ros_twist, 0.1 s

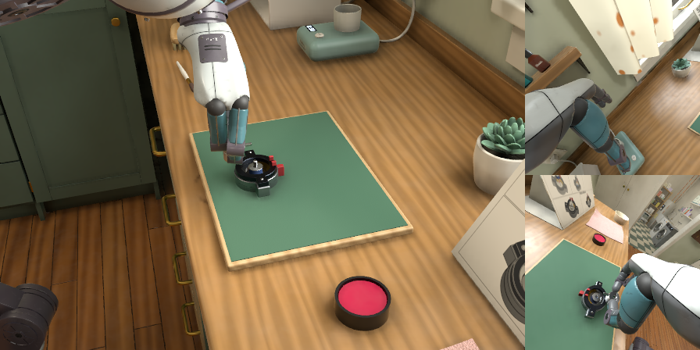R 609 18 65, 0 3 -100, 18 -98 -3, 10, tips 24 36 134, 26 77 136, 9 56 78. L 755 415 296, 0 0 -100, -100 0 0, 119, tips 22 14 152, 30 -130 154, 6 -130 154. Camera 724 -636 491, -9 81 -58, 100 9 -4

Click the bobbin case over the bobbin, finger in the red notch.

right_twist: {linear: {x: 0.017, y: 0.003, z: -0.001}, angular: {x: 0.03, y: 0.03, z: 0.04}}
right_gripper: {position: 0.000}
right_thumb: {thumb_x: 0.000, thumb_y: 0.000, thumb_z: 0.000}
right_index: {index_x: 0.000, index_y: 0.000, index_z: 0.000}
right_middle: {middle_x: 0.000, middle_y: 0.000, middle_z: 0.000}
left_twist: {linear: {x: 0.000, y: 0.001, z: 0.000}, angular: {x: 0.00, y: 0.00, z: 0.00}}
left_gripper: {position: 0.119}
left_thumb: {thumb_x: 0.000, thumb_y: 0.000, thumb_z: 0.000}
left_index: {index_x: 0.000, index_y: 0.000, index_z: 0.000}
left_middle: {middle_x: 0.000, middle_y: 0.000, middle_z: 0.000}
